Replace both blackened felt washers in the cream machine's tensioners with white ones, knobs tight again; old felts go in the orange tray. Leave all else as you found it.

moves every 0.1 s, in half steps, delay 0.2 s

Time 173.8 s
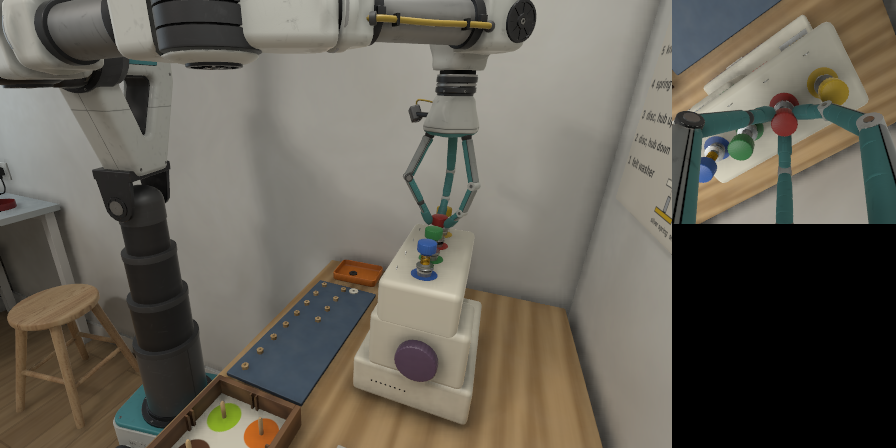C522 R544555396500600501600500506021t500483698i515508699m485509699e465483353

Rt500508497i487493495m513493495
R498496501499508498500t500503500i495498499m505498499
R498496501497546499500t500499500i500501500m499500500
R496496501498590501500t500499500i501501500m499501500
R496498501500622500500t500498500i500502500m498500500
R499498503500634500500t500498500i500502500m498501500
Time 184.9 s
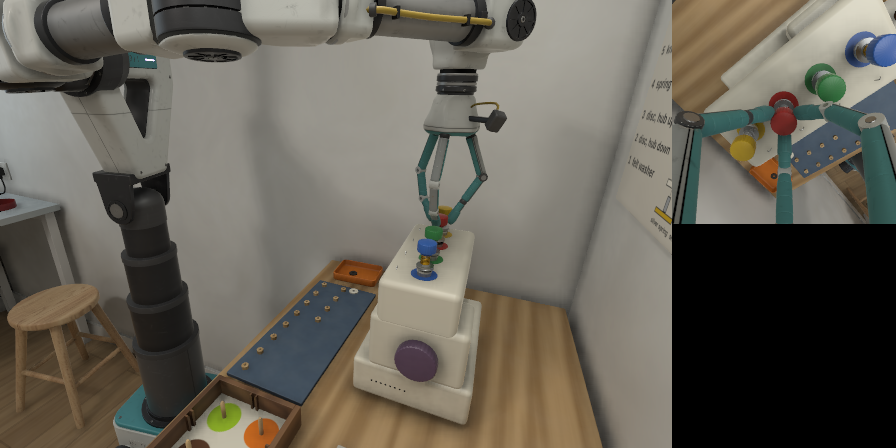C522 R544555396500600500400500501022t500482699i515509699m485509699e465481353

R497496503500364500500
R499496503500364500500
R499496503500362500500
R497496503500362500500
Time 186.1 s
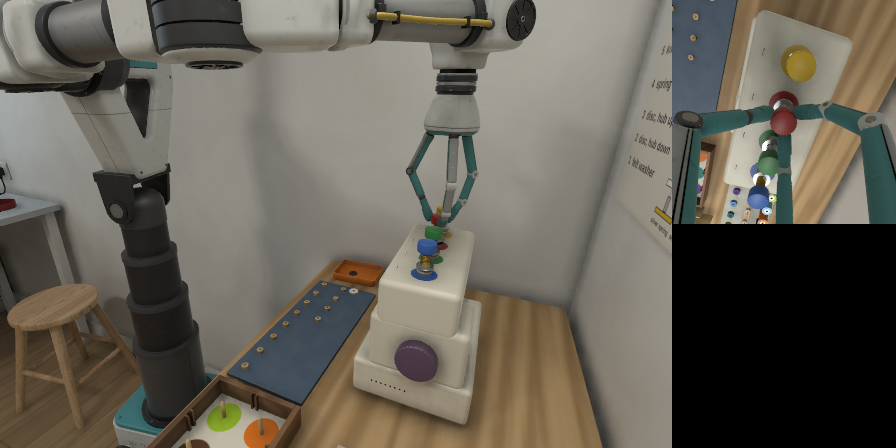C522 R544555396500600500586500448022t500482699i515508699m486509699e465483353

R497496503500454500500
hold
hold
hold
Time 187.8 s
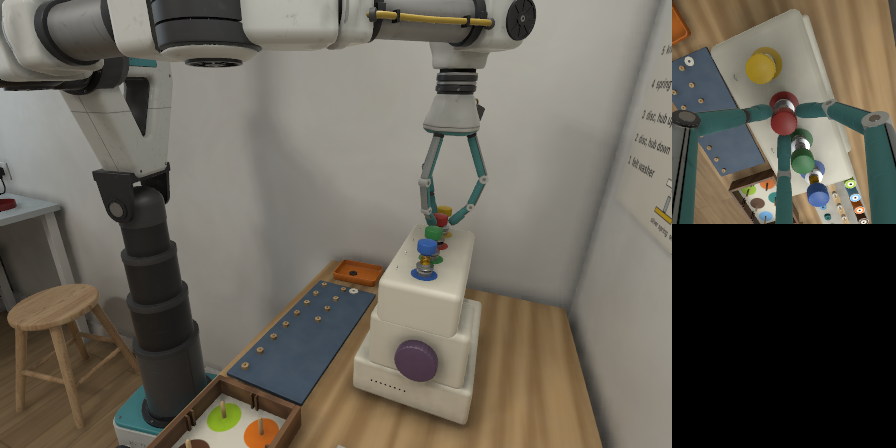C522 R544554396500600500524500403029t500479699i518510699m482511699e465483353

R499498503500628500500
R499498503498628501500t500499500e501492504
R499498503498628501500
R497496503498630501500t500499500
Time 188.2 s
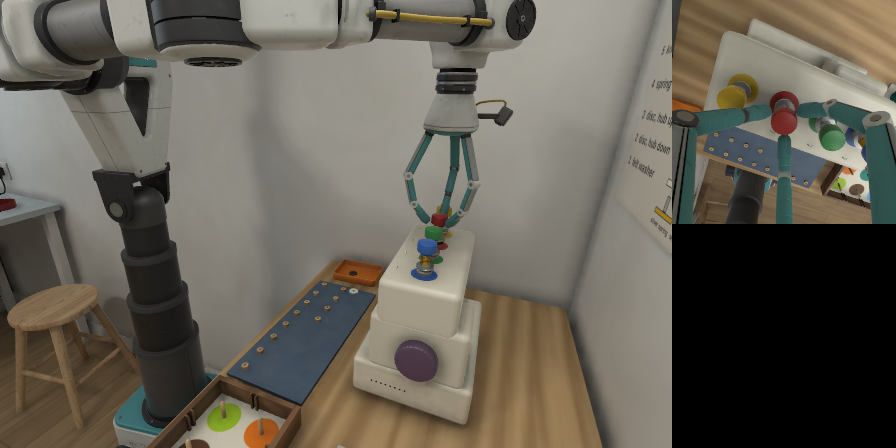C522 R544554396500600501448500414031t500478699i519511699m481512699e465483353

R497498503500630500500
R496498501500628500500
R498498501500628500500
R499498503498628501500
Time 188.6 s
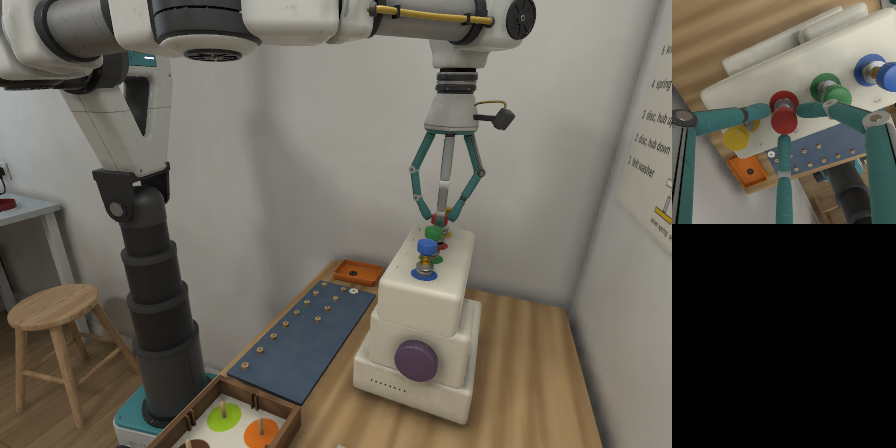C522 R544554396500600500401500487032t500477699i519511699m481512699e465481354

R499498503498628501500
R497498503498628501500
R497498503499628498500t500501500i498500500m502498500
R497498503499628498500t500503500i497498500m504497500
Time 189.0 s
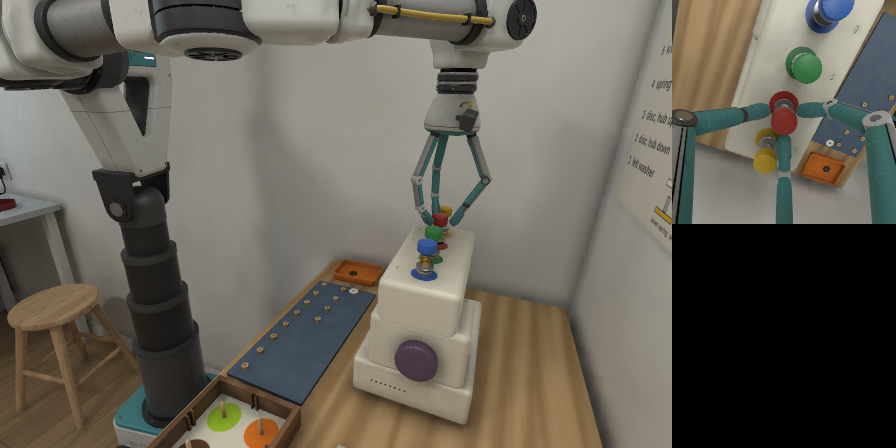C522 R544554396500600500415500552032t500477699i519511699m481512699e466481354

R499496503500622500500t500503501
R499496503500584500500t500503501i497498501m504498501
R499496503500536500500t500504500i496499500m499500500
R498498501500470500500t500502499i498500499m502498499
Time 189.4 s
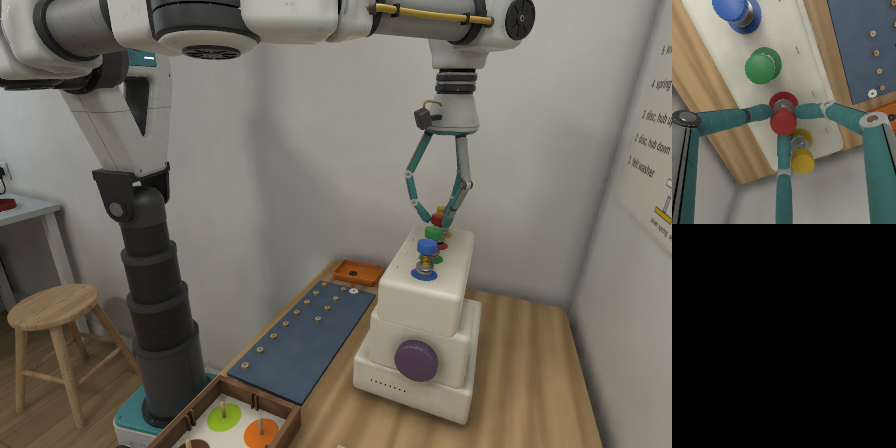C522 R544554396500600500484500599026t500480699i517509699m484510700e465481353

R498498501500418500500t500506498i492496497m509494497
R499498503500384500500t500510496i487491494m516491494
R499496503500374500500t500508498i489491496m514494496
R497496503500372500500t500508498
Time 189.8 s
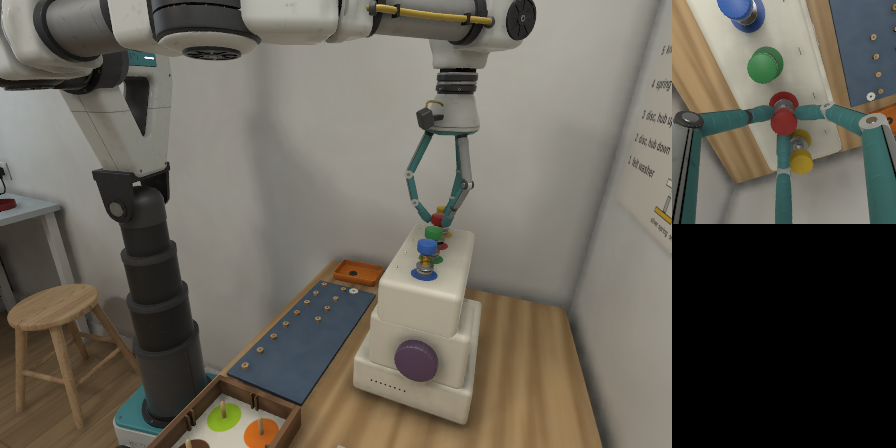C522 R544554396500600500464500593023t500482699i515510699m485508700e465481353

R497496503500372500500i489491496m513494495
R497496503500372500500m514494495
R499496503499372498500i488491496
R499496503499372498500t500509497i487491495
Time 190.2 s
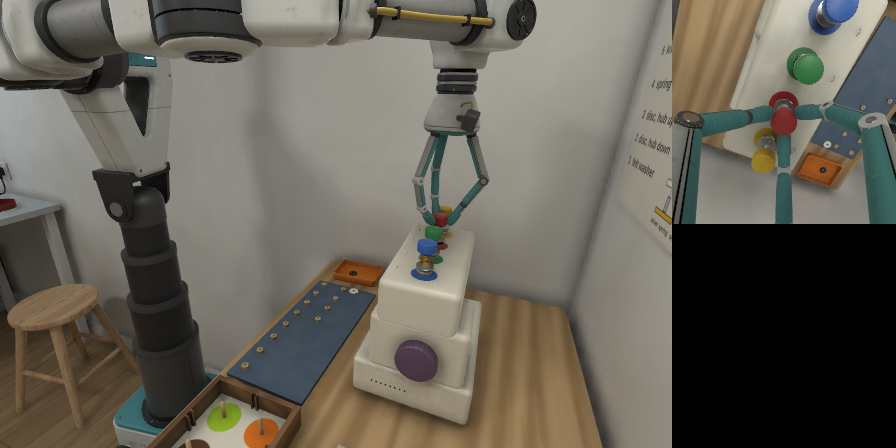C522 R544554396500600500409500541022t500482699i516509699m485508699e465481354

R499496503500372500500m514494495
R499496503500372500500
R499496503500370500500t500509497m515493494
R497496503500370500500i486490494
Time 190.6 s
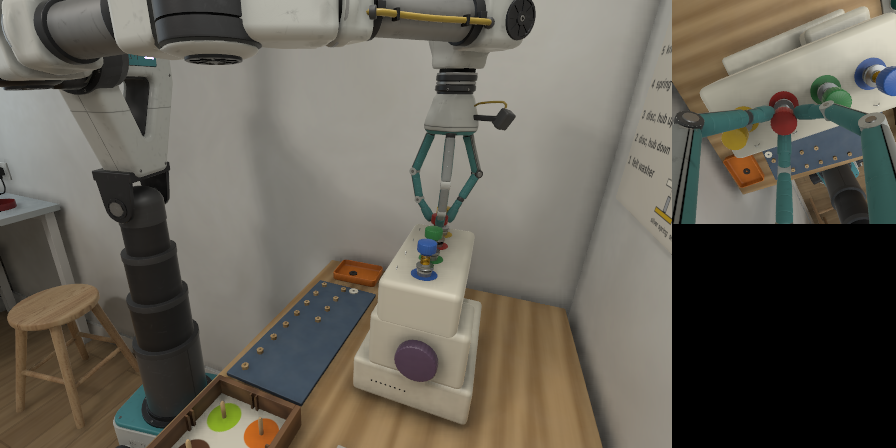C522 R544554396500600500407500464022t500483699i516509699m486509699e465482353

R497496503500372500500t500509497m516493494
R499496503500372500500t500510497
R499496503502372499500
R499496503502372499500e499496498
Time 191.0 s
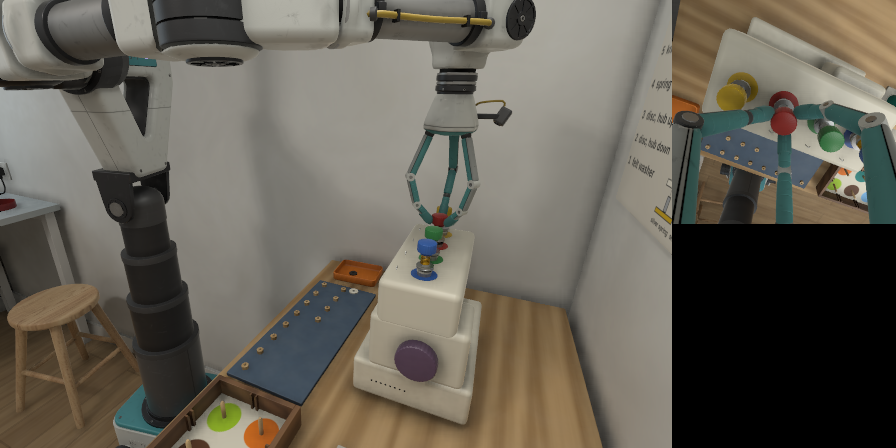C522 R544554396500600500451500413022t500483699i516509699m486509699e466483353

R497496503500372500500i485490494m517493494
R497494503500370500500t500511497
R497494503500370500500i485489494
R499492503500372500500
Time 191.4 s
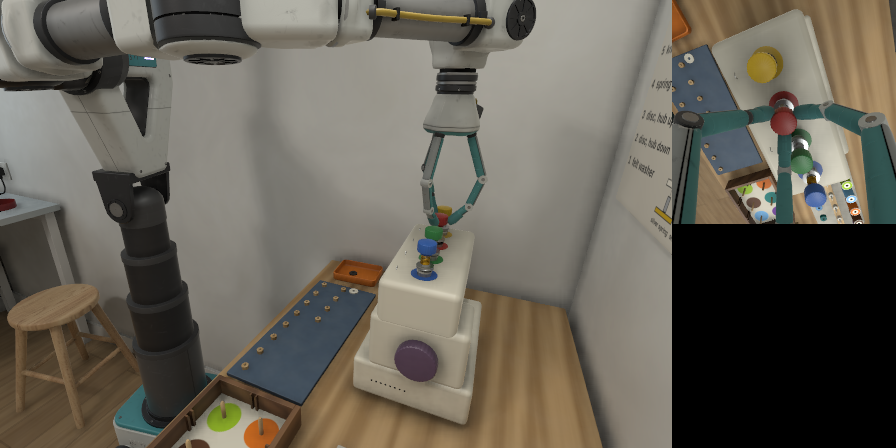C522 R544554396500600500536500407022t500483699i516509699m486509699e465482353

R497490503500372500500i484489493m518492493
R497490503500372500500
R497490503500378500500
R499496503500416500500m514491494
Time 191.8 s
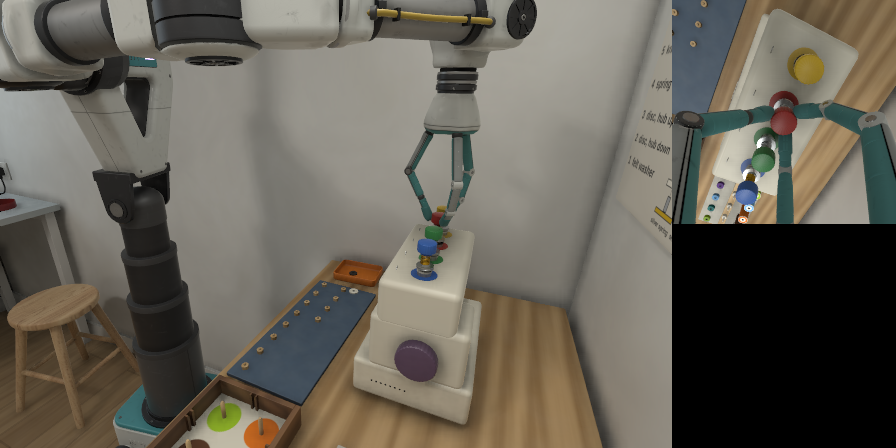C522 R544554396500600500587500451022t500482699i516508699m487509699e465482353

R499498503500458500500t500512496i482492494m513490495
hold
hold
hold
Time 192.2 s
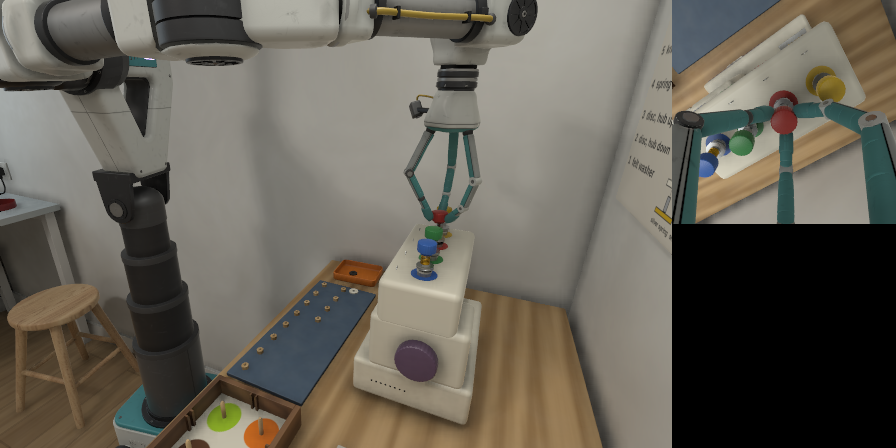C522 R544553396500600500600500505021t500482699i517507699m488510698e465482353

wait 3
R496500501
hold
hold
Ri482490493m514489494
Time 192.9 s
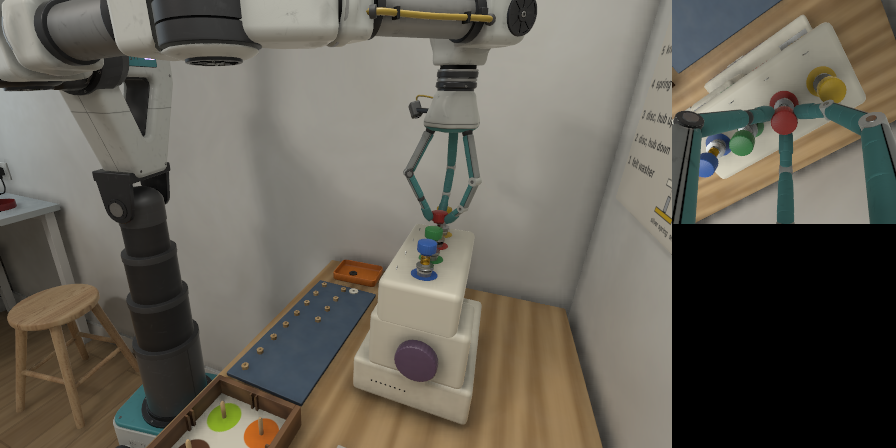C522 R544553396500600500600500506021t500483698i516508699m488510699e465482353

hold
hold
R499492503
R497486503
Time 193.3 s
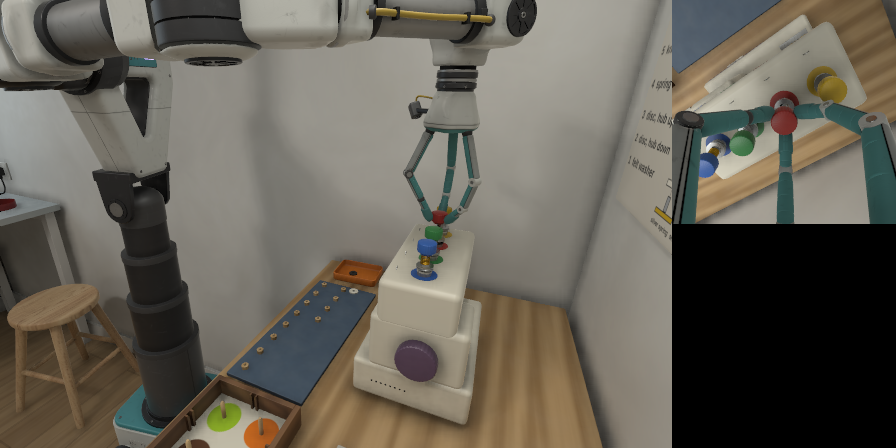C522 R544553396500600500600500506021t500483698i516509699m487509699e465483353

R495472504
R488464507
R468466516500512500500
R444480527500528500500
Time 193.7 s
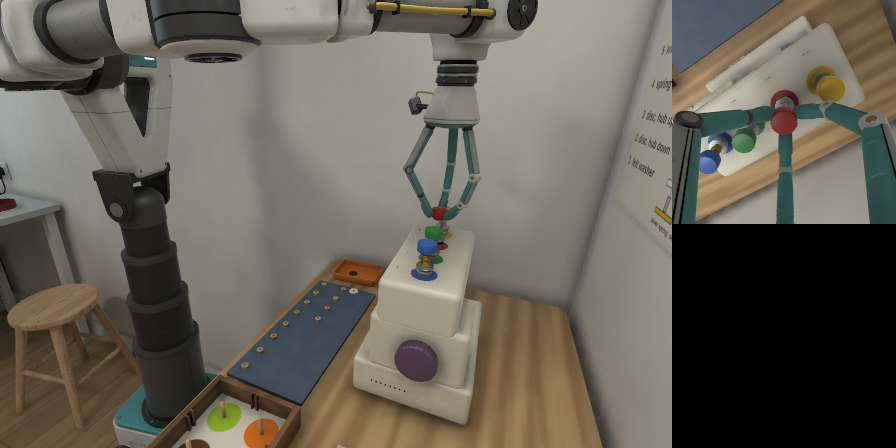C522 R544552396500600500600500506021t500483698i516508699m487509699e465482353

R422494537500554500500
R410506544500576500500
R408526546500596500500
R413544549501608502500
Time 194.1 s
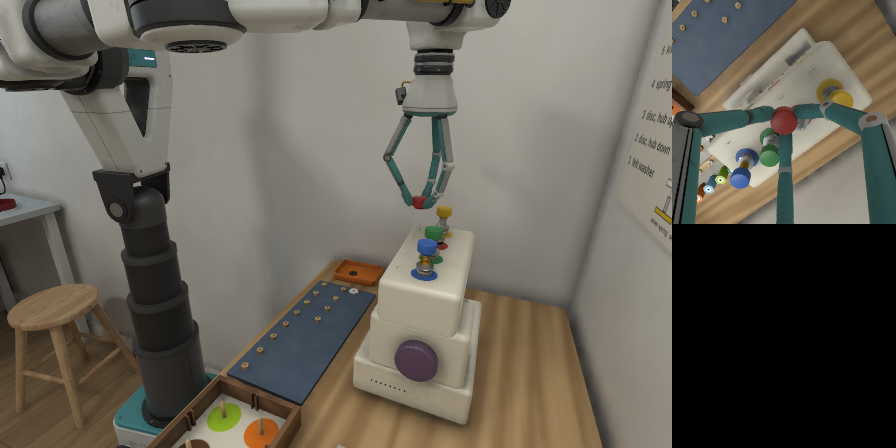C522 R534548401500600500599500485021t500483698i516508699m487509699e462480348

R423564545501618502500
R433576544501626502500m513489494e493526488
R439582542501632502500e498530494
R441582543501632502500
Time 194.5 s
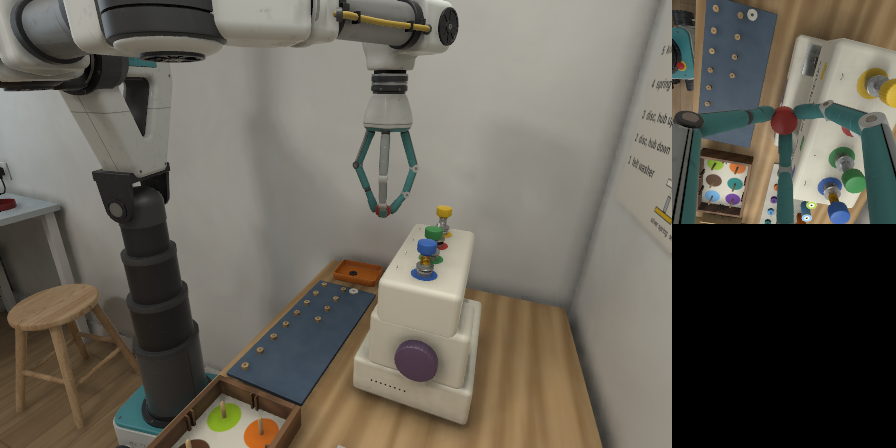C522 R519557408501600500569500427021t500483698i516508699m487509699e459482343

R441586543500632500500
R441584543500628500500
R441586543500622500500
R443586542500612500500
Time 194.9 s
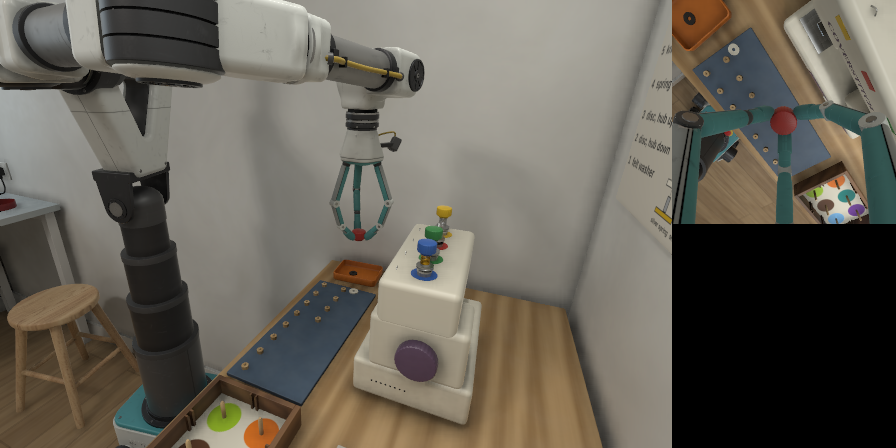C522 R509572415500600500495500400021t500482699i516509699m487509699e459488342

R442586540500600500500
R446586539500586500500
R457580533500560500500
R470572522500534500500
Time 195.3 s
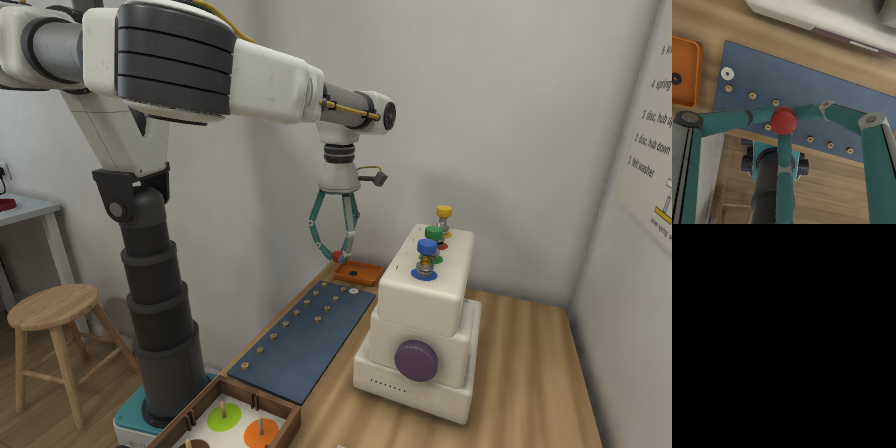C522 R499588422500600500434500425021t500482699i515509699m487509699e460496344

R483554513500514500500
R492536507
R497516503
hold
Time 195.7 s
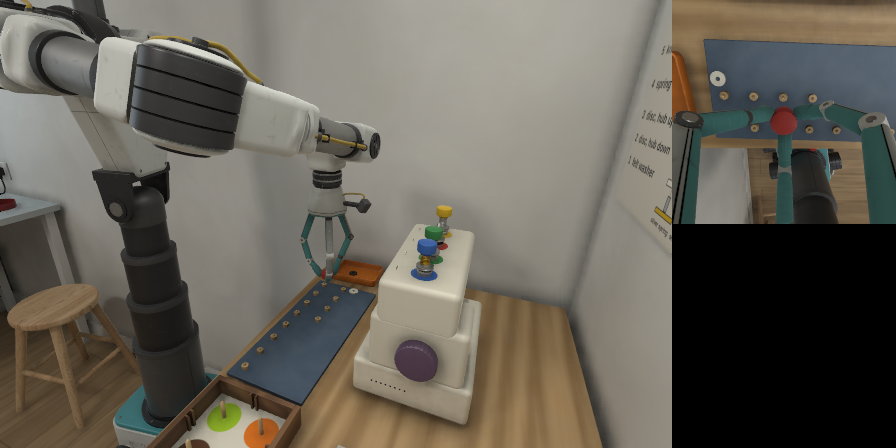C522 R494600426500600500420500440021t500482699i515509699m487509699e461504347

hold
hold
R499508503
R499522503
R499542503500502500500e499518504
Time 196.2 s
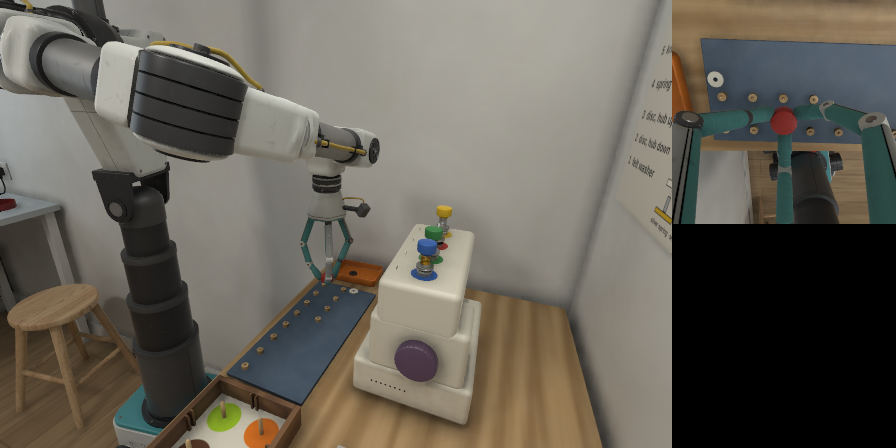C522 R494601426500600500420500440021t500482699i515509699m487509699e461506347

R499556503
R498560501
R496556501
R498546501
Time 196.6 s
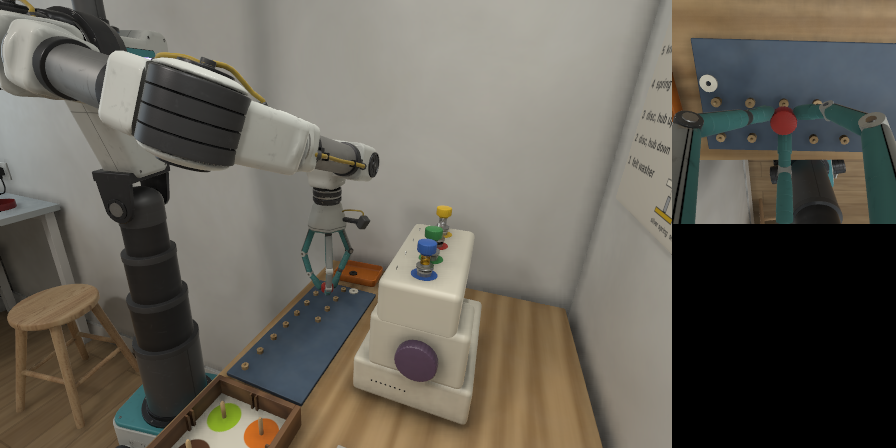C522 R494609426499600500419500441021t500482699i515509699m487509699e461508348

R499536503t501509497i487492495m510493496
R499520503t500503499i496497499m504498499
R499508503t500499500i501500500m499500500
Rt500499500i501501500m499501500
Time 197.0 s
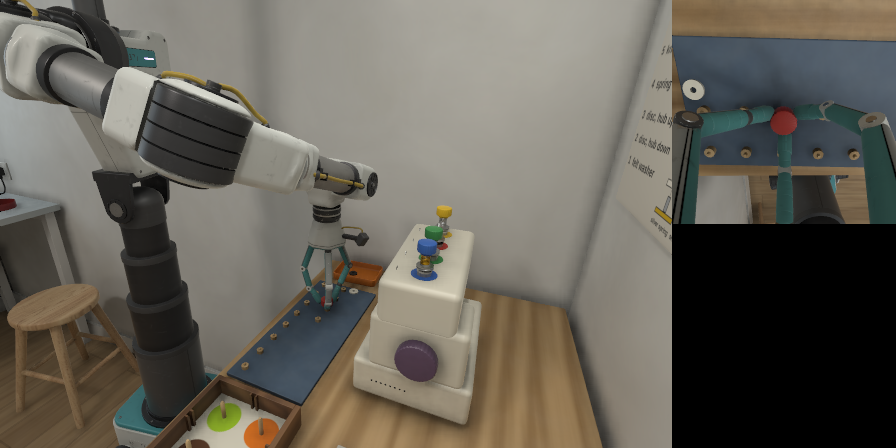C522 R494618426499600500419500441022t500482698i516509699m486509699e460513350

Rt500498500i501501500m499501500
Rt500498500i501501500m498501500
Rt500498500i502501500
Rm496502500
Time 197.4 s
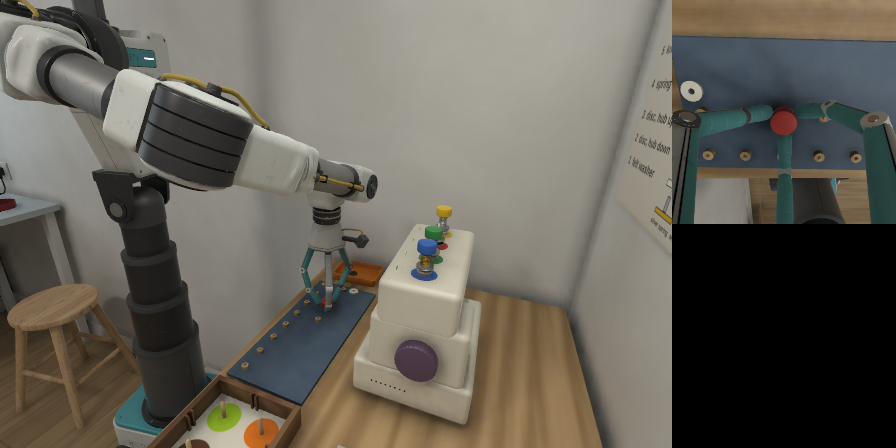C522 R494618426500600500419500441026t500480699i518510699m485510699e460514350

Rt500499500i502501500
Rt500498500i501501500m497501500
hold
Rt500499500
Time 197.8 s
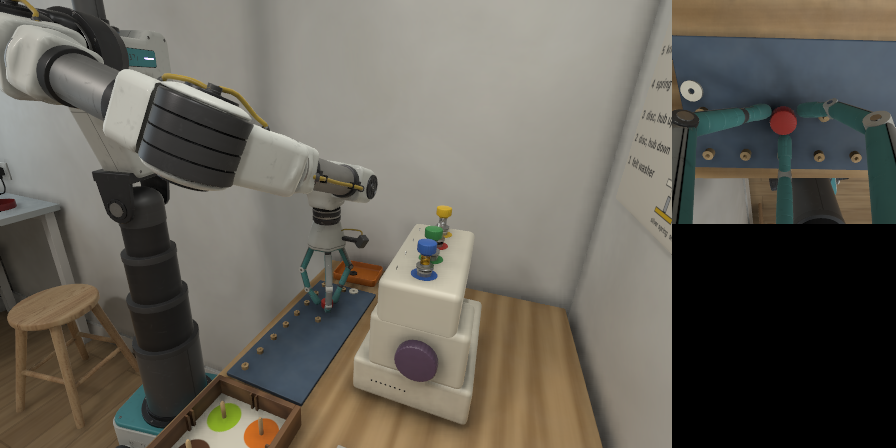C522 R494618426500600500419500441033t500477699i520511699m481512699e460514350

Rt500500501
Rt500500501
R499494503
R499470503
R501444502
R506420498
R512406491t500503500i498499500m502499500
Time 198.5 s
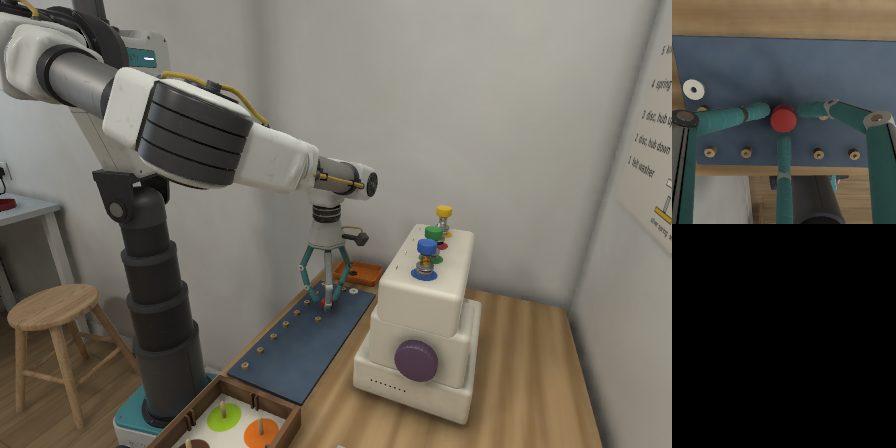C522 R493616426500600500419500441034t500476700i520511699m480512699e460514350

R527396480t500505500i496498500m504497500
R542390470
R555386463t500503499i497498499m503498499
R558384462t500508498i492495498m508495498
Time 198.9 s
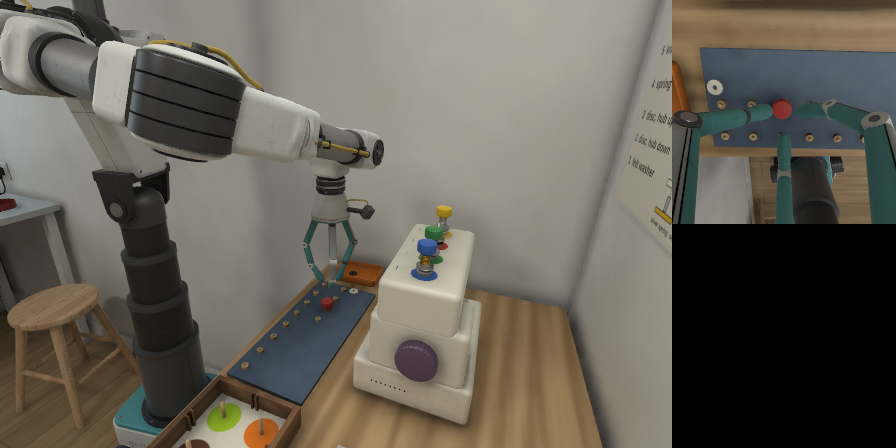C522 R496602424500600500419500441029t500479700i518510699m482511699e460506347

R560384461t500501500i500500501m500500501e497434486
R558384462t500498501m498501501e496440489
R558384460e494442489
R558386460i501501500
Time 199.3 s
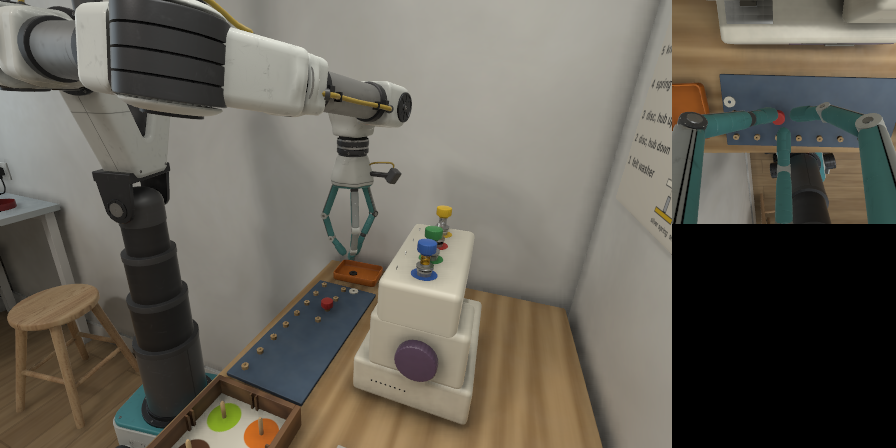C522 R507579416500600500419500441018t500485699i514508699m486508699e460495343

R562388460
R568392458
R580406456
R593428451
